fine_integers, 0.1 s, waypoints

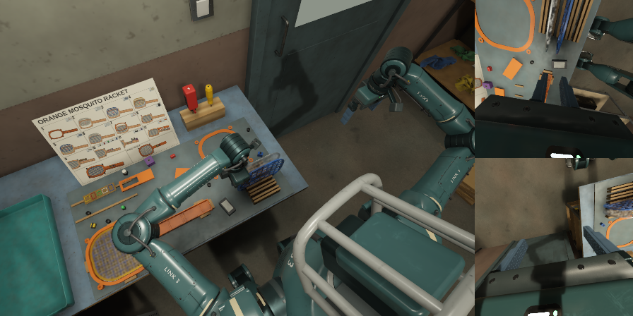R 382 -398 325, 0 0 -100, 0 100 0, 110. L 410 53 225, 4 1 -100, -100 0 -4, 24. Base. Camera 137 214 989, 38 -25 -89, -48 -87 3
38174,-39835,32519,-6,31411,-20,11000,41050,5346,22503,-21990,21998,-323,2405,0,0,0

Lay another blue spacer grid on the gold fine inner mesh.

38150,-39747,32523,-7,31412,-3,11000,41183,-2373,22427,-22040,22049,-244,2405,8,-21,-2
